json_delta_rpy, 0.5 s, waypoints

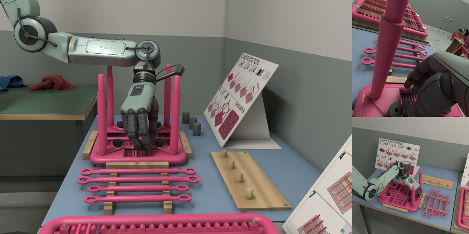R 615 -88 58, 21 -5 -98, -21 -98 0, 23, tips 18 40 146, 30 82 150, 8 83 150, -13 48 79. Base. Camera 834 -946 372, -16 95 -27, 98 18 3

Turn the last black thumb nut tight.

{"arm": {"position": {"x": 27.0, "y": 10.9, "z": -1.6}, "rotation": {"roll": 0.1, "pitch": 0.2, "yaw": 0.2}, "grip": 0.35, "thumb": {"thumb_x": 2.9, "thumb_y": -18.6, "thumb_z": 3.7}, "index": {"index_x": 0.1, "index_y": 0.5, "index_z": -0.4}, "middle": {"middle_x": 0.0, "middle_y": 0.4, "middle_z": -0.7}, "ring": {"ring_x": 0.0, "ring_y": -0.1, "ring_z": 0.0}}, "base": {"forward": -0.2, "left": 0.0, "turn_left": 0.1}}
